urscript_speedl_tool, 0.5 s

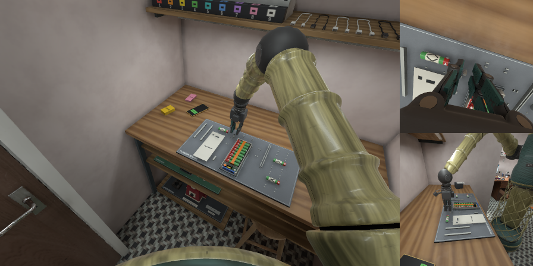R 210 735 801, 0 100 0, 86 0 -51, 22. Base. Camera 797, 0 69 72, 100 0 0

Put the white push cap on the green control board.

speedl(in_tool([-0.002, 0.010, 0.000, 0.00, 0.00, 0.68]), a=5)
rq_move(205)
set_base([0.000, 0.000, 0.000])
